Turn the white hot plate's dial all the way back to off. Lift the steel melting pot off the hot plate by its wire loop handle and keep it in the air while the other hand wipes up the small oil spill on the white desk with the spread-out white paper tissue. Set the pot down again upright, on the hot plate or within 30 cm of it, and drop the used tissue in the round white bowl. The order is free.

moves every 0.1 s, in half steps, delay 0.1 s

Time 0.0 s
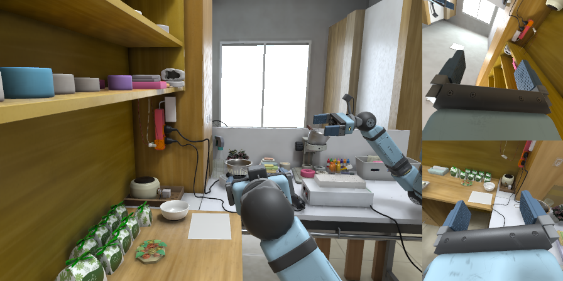C511 R605542532401507492491472595094e719613537 L526551395507508599402520506094e579619308

hold
R500494500 L500496500
R500482500e500482500 L500482500e500482500
R500468500e502466497 L500466500e500466500
R501454498e499456502 L501454498e498456499
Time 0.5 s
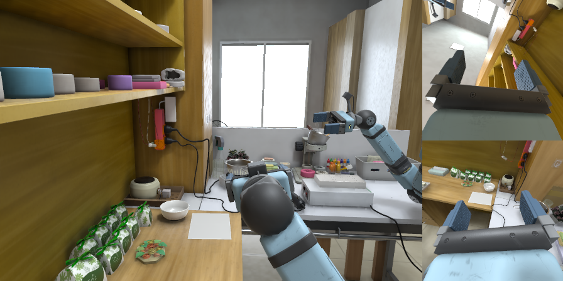C511 R605539532401507493491472595094e718611537 L526548395507508599402520506094e579617308

R500450500e495454506 L500450500e496454499
R499454502e497456505 L499454502e497456500
R500460500e500460500 L500460500e500460500
R500460500e500460500 L501460498e500462500
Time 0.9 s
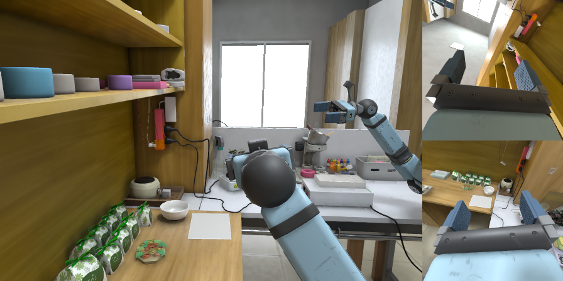C511 R605529532401507493491472595094e718601538 L526538395507508599402520506094e578607308

R500462500e501460498 L500460500e500460500
R500468500e505464494 L500468500e504464501
R500482500e505476489 L500482500e508476499
R500494500
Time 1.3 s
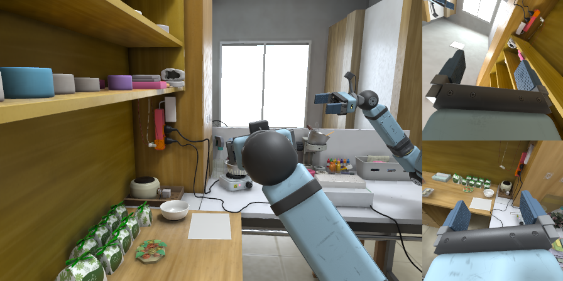C511 R605521532401507492491472595094e718593538 L526530395507508599402520506094e579599308

hold
hold
hold
hold
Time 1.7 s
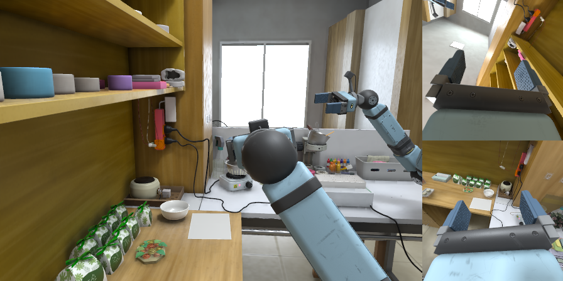C511 R605521532401507492491472595094e719592537 L526530395507508599402520506094e579598308

hold
L501496506503500500500
L503492512504500498500e498498503
L508488520507500497500e496496502
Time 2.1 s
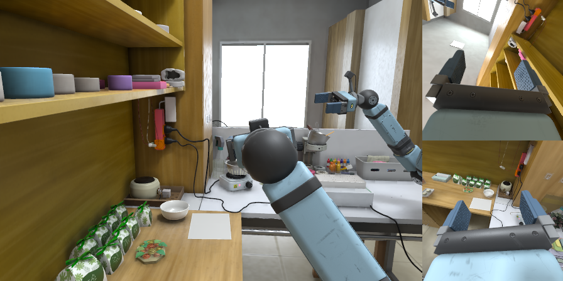C511 R605521532401507493491472595094e719592537 L526529396507507599402520506094e579598309

L509482529511500495500e497496505
L510478537515502493500e494496508
L514474542517502493500e493496513
L517470549520502490500e493496513
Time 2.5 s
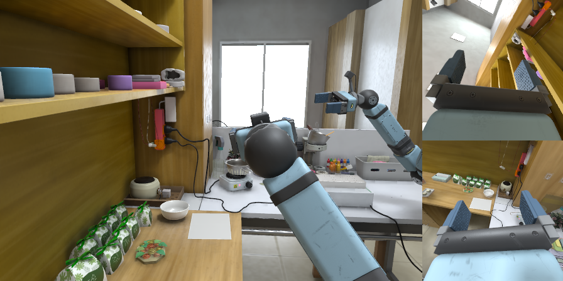C511 R605521532401507493491472595094e719592537 L528525403508498600403524509094e578597310

L520466554522502486500e491492513
L524464556524502483500e492492514
L524464559526502481500e491492516
L526464560527502480500e489492519
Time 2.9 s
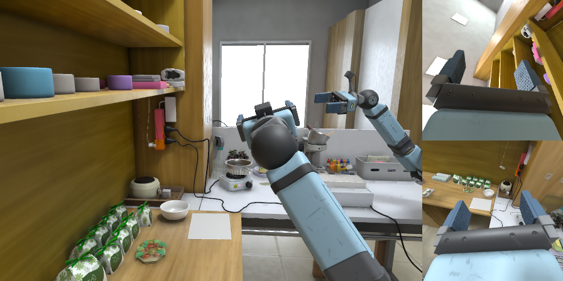C511 R605521532401507493491472595094e719592537 L533518415509480598407532515094e576595313

L527466561527502475500e490492520
L529470563528502471500e490490520
L527474561526500467500e489488522
L526480560526500464500e488488523
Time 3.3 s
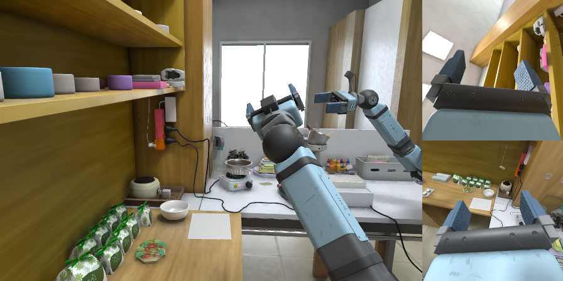C511 R605521532401507493491472595094e719592537 L539511429504459591415546525094e574593317

L526488560525498461500e488488523
L523498561522498459500e488486523
L521508557520496458500
L518520554517494456500
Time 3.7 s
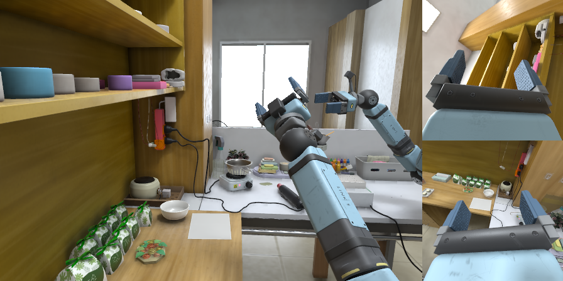C511 R605521532401507493491472595094e719592537 L544509442488444582432565534094e571590323

L517532552514492453500
L517546549511490454500e488482523
L517556544508488454500e488482523
L518566537505484455500e488482523
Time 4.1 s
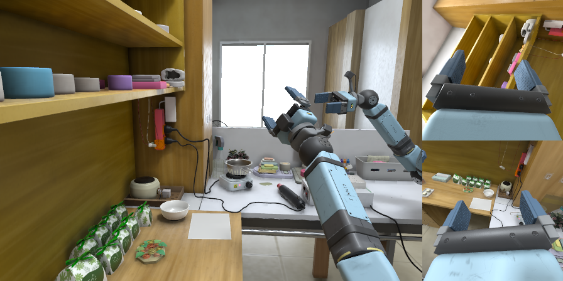C511 R605521532401507493491472595094e719592537 L548517453463445575455581538094e569587328

L516576529500482456500e488480521
L518584523498480459500e489482522
L519590514495478462500e489482522
L521594505493476465500e490482520
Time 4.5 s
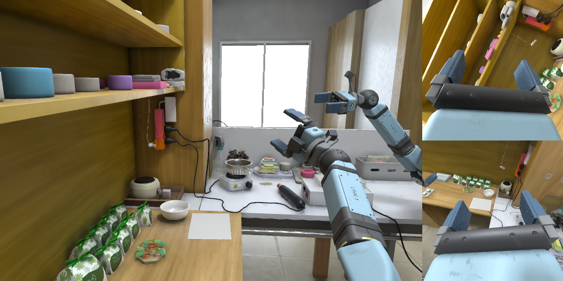C511 R605521532401507493491472595094e719592537 L552534459437461567478592533094e567583333

L520592497491474469500e492482521
L521590488488472472500e492482521
L521586481486472478500e493484520
L520578475486472482500e493484520
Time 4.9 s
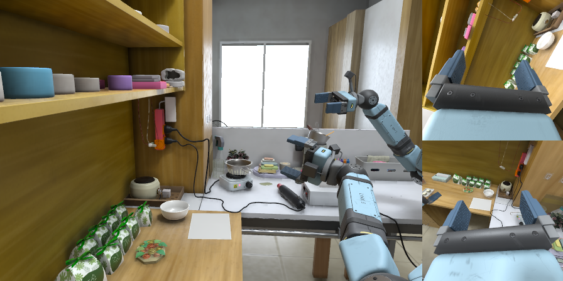C511 R605521532401507493491472595094e719592537 L557555458419481555494597524094e565580338

L521572471484472484500e495484521
L520566465485472487500e496486519
L518558464485474490500e497488515
L517550466486478492500e497488515
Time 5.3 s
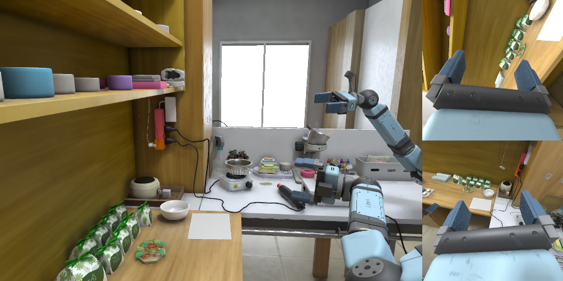C511 R605521532401507493491472595094e719592537 L562570451408496538501599512094e564576342

L516542467488480496500e498490513
L514534471490482497500e499494512
L511528474490484497500e500496510
L509520477491486499500e499494509
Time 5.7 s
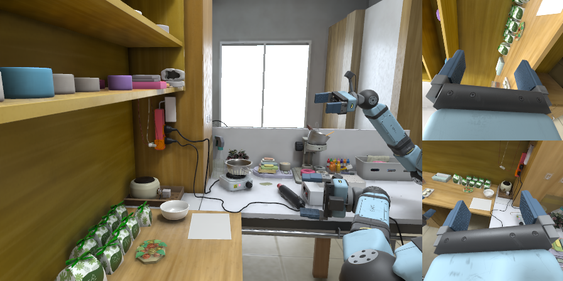C511 R605521532401507493491472595094e719592537 L565579444403502524502600503094e563574344

L507514483496490499500e500494507
L504510491498494499500e499498504
L502506494
hold
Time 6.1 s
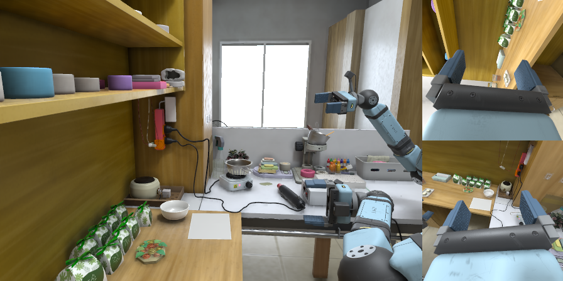C511 R605521532401507492491472595094e719592537 L566582441402503518503600500094e563573345

L500498500
hold
hold
hold
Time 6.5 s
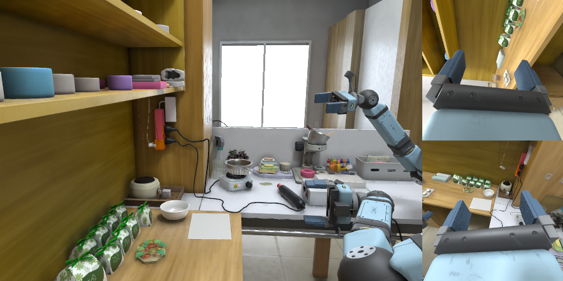C511 R605521532401507493491472595094e719592537 L566582440402503518503600500094e563573345

R497498498499498502500
R490492493495492506500
R482486487492488511500
R474482484491484516500
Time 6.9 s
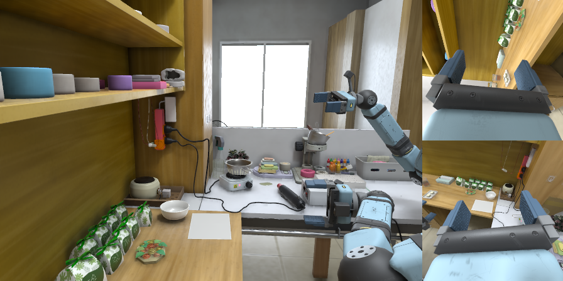C511 R604520531401504489488474596094e718592537 L567582440402503518503600500094e563573345

R468474482488480521500e471502509
R464468482483478524500e466502513
R460462484477476528500e458504514
R457458489472476532500e450504515
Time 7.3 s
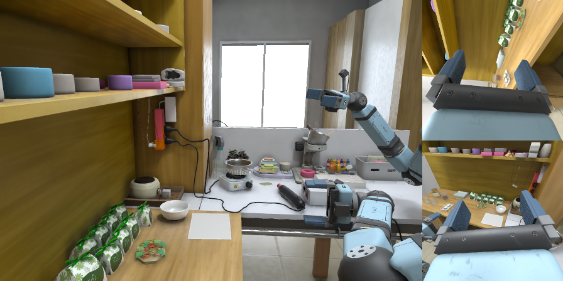C511 R597513527405485474477482596094e711593539 L567582440402503518503600500094e563573345

R454454496468480534500e447502516
R448454504464484533500e441500517
R441458517458488531500e437496519
R432466530451492527500e434492519
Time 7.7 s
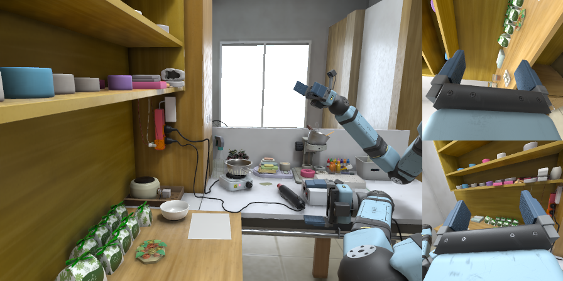C511 R586503527416455469465499594094e699593543 L567582440402503518503600500094e563573345

R422476543449500520500e433488521
R411492552446508510500e433482521
R402514558444514502500e435476522
R386538566444520489500e434470524
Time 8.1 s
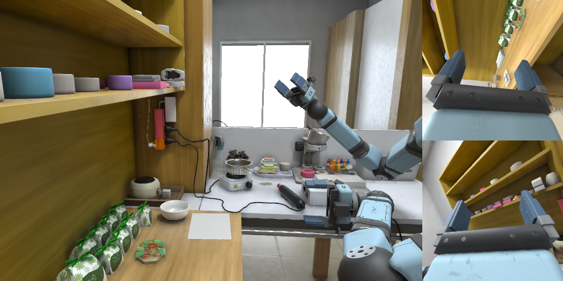C511 R568499536423437491465530589094e684590548 L566582440402503518503600500094e563573345

R383560566446526479500e436464523
R388582563452530468500e444458524
R398604557457532457500e449456523
R410620554462534446500e452454522
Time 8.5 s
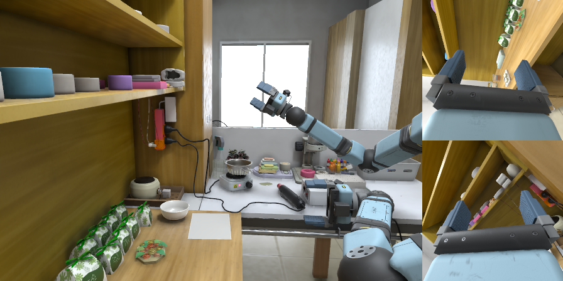C511 R543514550416455530491566574094e670584552 L566582440402503518503600500094e563573345

R427632551468534438500e456452520
R450636545475534435500e462450519
R472636542480534432500e464450519
R494630540481530430500e468452517
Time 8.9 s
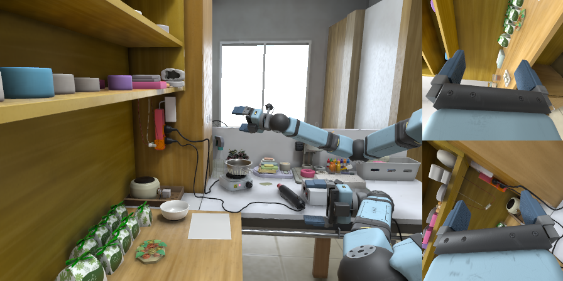C511 R529543561418504557542573554094e660574556 L566582440402503518503600500094e563573345

R513618537484528430500e475456514
R530604534487526432500e477458511
R539590531488524437500e480460510
R545574527489520443500e486466510
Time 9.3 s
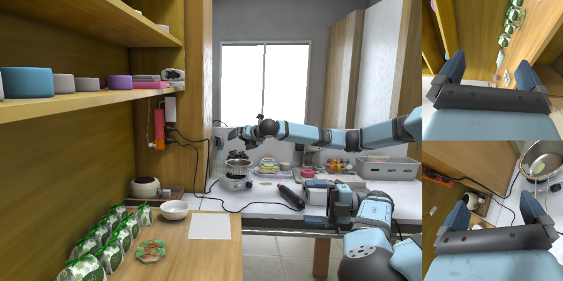C511 R532568569446547570583545534094e654564559 L566582440402503518503600500094e563573345

R548560522490518449500e490472507
R546544518493516455500e491474506
R541532515494512464500e492478504
R533524512494510471500e495484504
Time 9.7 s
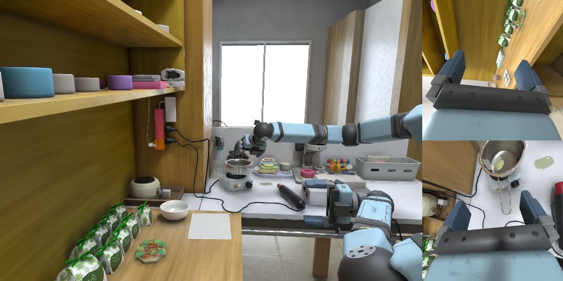C511 R542580574476566571597513520094e651557561 L566582440402503518503600500094e563573345

R524516507495506479500e498488503
R514508505497504488500e496492502
R506502502499502494500
hold
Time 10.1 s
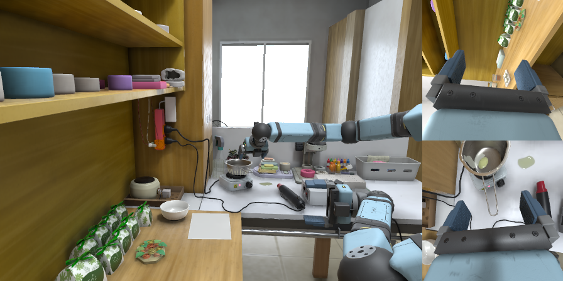C511 R547583576489571570599500515094e650554562 L566582440402503518503600500094e563573345

hold
hold
R499504504497500500460
R499508509496500499460
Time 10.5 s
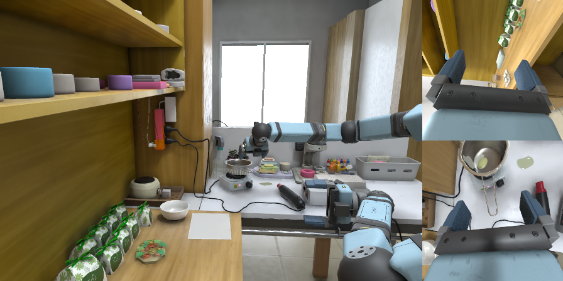C511 R547583576489571570599500516094e650554562 L566582440402503518503600500094e563573345

R498514516494500498460
R496520522491500499460
R496524529488500499462
R497526532488500499500
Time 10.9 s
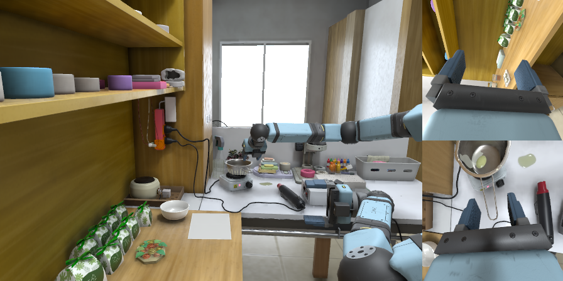C511 R547587580490575566599500515041e650555562 L566582440402503518503600500094e563573345

R496528534487500498500
R497530532487500498500
R496530529488500499500
R497530525490500500500
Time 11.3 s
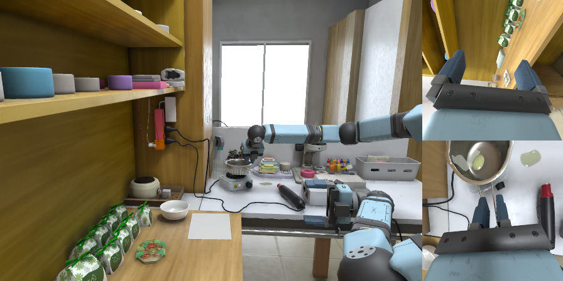C511 R546593587491581558599500515016e650556561 L566582440402503518503600500094e563573345

R498530516493500500500
R500530510496500499500
R499528504
R500524500
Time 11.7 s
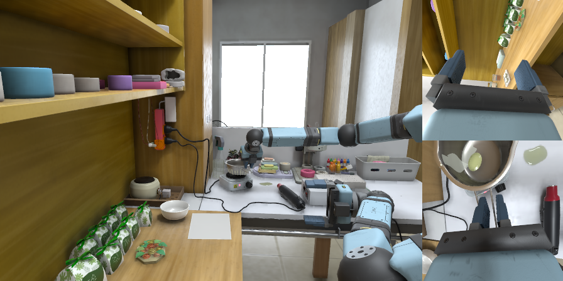C511 R545600591492584554599500515016e649558560 L566582440402503518503600500094e563573345

R500518500
R500510500
hold
hold
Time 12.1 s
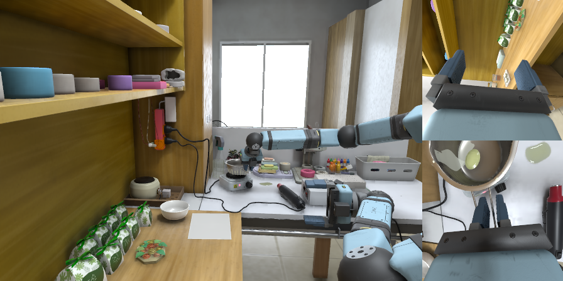C511 R545603590492584554599500515016e649559560 L566582440402503518503600500094e563573345

R500500500
hold
R500500500500500500484
hold
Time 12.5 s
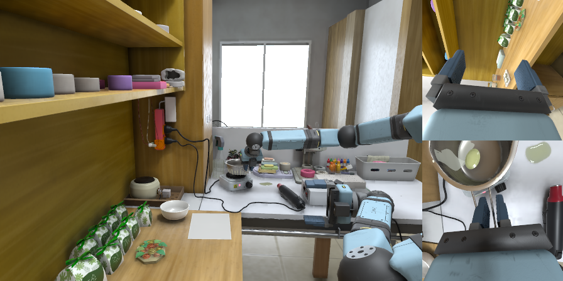C511 R545603590491584554599500515016e649559560 L566582440402503518503600500094e563573345

hold
hold
hold
hold
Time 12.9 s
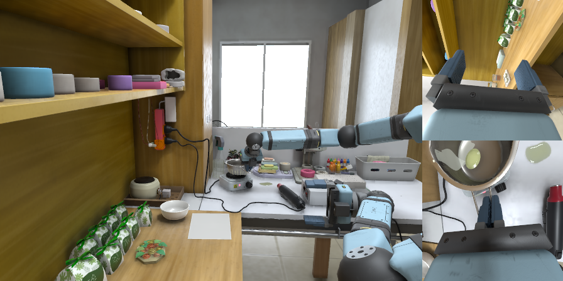C511 R545603590491584554599500515003e649559560 L566582440402503518503600500094e563573345

R500492500 L500500500497500500460
R500484500 L500500500497500500460
R500470497 L500500500500500500460
R501460488500498500500 L500500500502500501460
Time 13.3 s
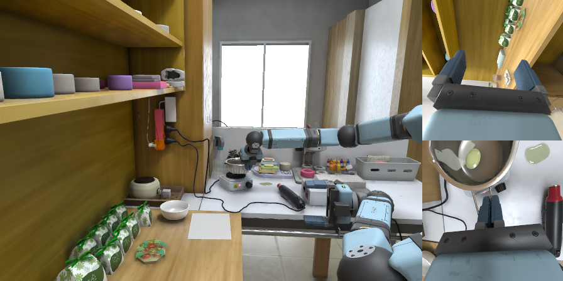C511 R545601590492584553599500515003e649558560 L566582440402503518503600499081e563573345

R501458471501494498500 L500500500500500500460
R501460451503490500500 L500500500500500500466
R498470427502486501500
R499480408500482500500
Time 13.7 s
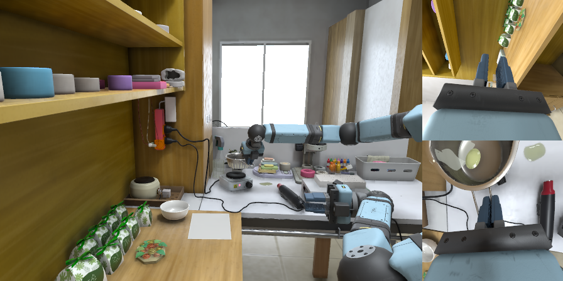C511 R545592582489584554598500521003e650556561 L566582441402503518503600499018e563573345

R499486398500480500500
R499488396500480500500
R497488394500480500500
R498488393500480500500
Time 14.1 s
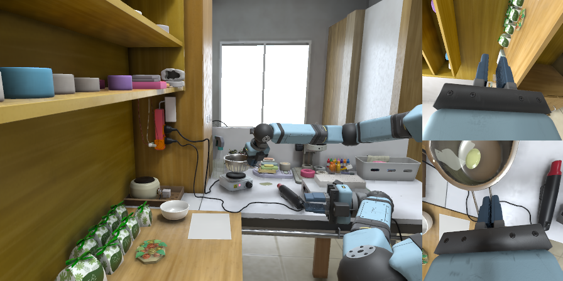C511 R545589560481584551594500535003e651557561 L566582441402503518503600499018e563573345

R498490393500478500500
R497490394500476500500
R495490393500474500500
R495492393500472500500
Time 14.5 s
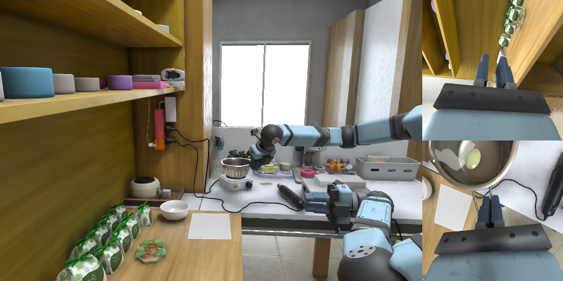C511 R545587536472584547586500551003e647559559 L566582441402503518503600499018e563573345

R494494392500470500500e469508485
R495494393500470500500
R494494392500468500500
R494496392499468502500
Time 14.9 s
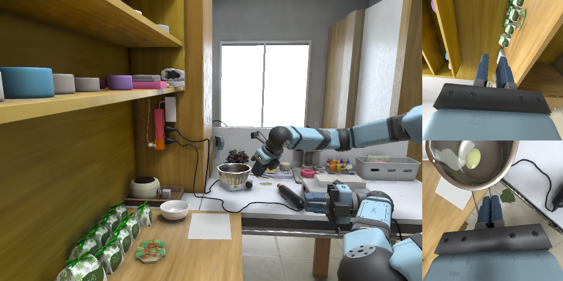C511 R544585513463584540572500569003e640561556 L566582441402503518503600499018e563573345

R494494392499468502500
R495494393500468500500
R495494393500468500500
R495494393500470500500
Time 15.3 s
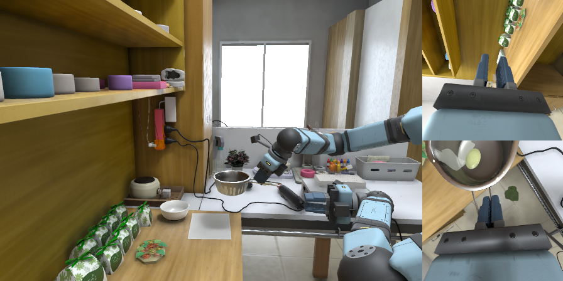C511 R542585489454584529553500585003e630565549 L566582441402503518503600499018e563573345

R495494390500470500500
R495496393499468502500
R496496403499472502500
R497494419500476503500
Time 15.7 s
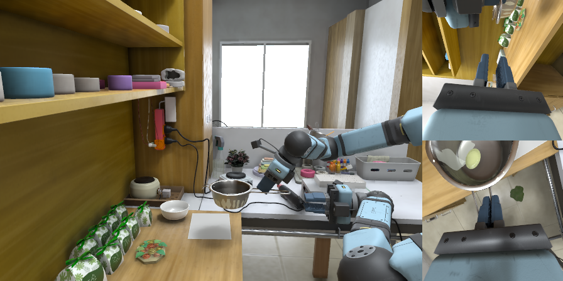C511 R541584465449584517532500595003e619568540 L566582440402503518503600499018e563573345

R498496442502482501500
R500498466500490500500
R500498486
hold
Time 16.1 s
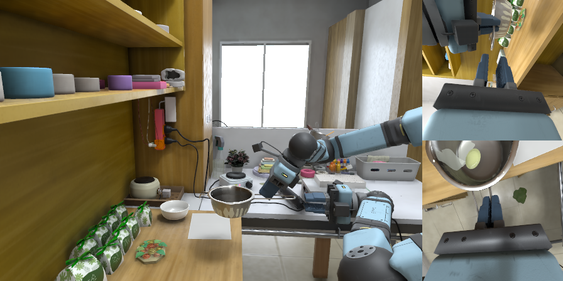C511 R541583454447584512521499598003e612569534 L566582440402503518503600499018e563573345

R500500500499500502500
hold
hold
L494498508e505508503
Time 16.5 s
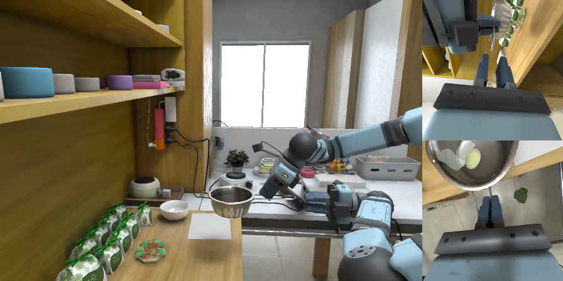C511 R541583454447584511521500598003e612569533 L566582441402503518503600499018e563573345

L487498515e509516504
L476498522e512520504
L467498525
L462500522
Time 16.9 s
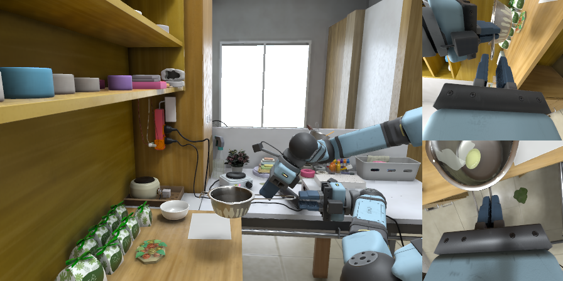C511 R541583454447584511521500598003e612569533 L562582444402503518503600499018e564576346

L460500518
L462500512
L468500507
L479500502
